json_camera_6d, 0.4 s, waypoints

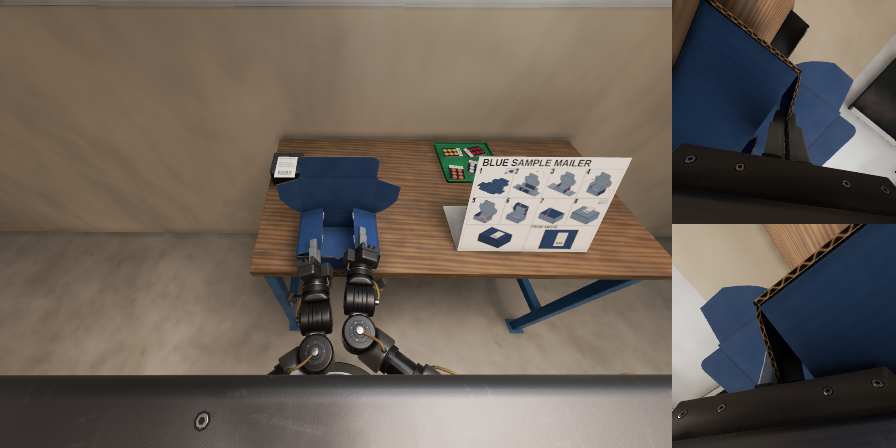R 75 24 734, 9 -79 61, -39 54 75, 2. L -62 58 709, -7 -79 61, -39 -54 -74, 2. Base. Head 0 54. Camera 712, 0 -59 -81
{"right": {"position": [0.075, 0.024, 0.734], "rotation": [0.917, 0.302, 0.260, -0.390, 0.538, 0.748], "gripper": 0.002}, "left": {"position": [-0.062, 0.058, 0.709], "rotation": [-0.918, 0.293, 0.267, -0.390, -0.542, -0.745], "gripper": 0.002}, "base": [0.000, 0.000, 0.000], "head": [-0.001, 0.944]}

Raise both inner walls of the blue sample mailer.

{"right": {"position": [0.075, 0.024, 0.734], "rotation": [0.918, 0.302, 0.258, -0.387, 0.534, 0.752], "gripper": 0.000}, "left": {"position": [-0.064, 0.057, 0.705], "rotation": [-0.918, 0.288, 0.273, -0.391, -0.545, -0.742], "gripper": 0.020}, "base": [0.000, 0.000, 0.000], "head": [-0.004, 0.944]}
